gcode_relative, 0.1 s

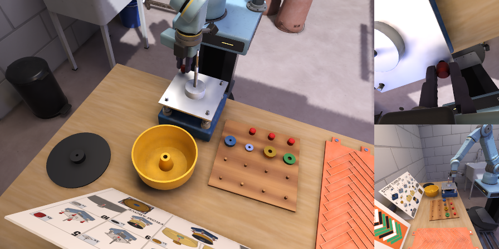R 512 85 128, 5 -2 -100, -22 -98 0, 17. Base. Camera 1016 275 605, -55 -19 -82, -37 93 3

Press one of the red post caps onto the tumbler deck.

G91 G1 X0.3 Y-0.4 Z-2.1 A0.0 B0.0 C0.0 S0.0
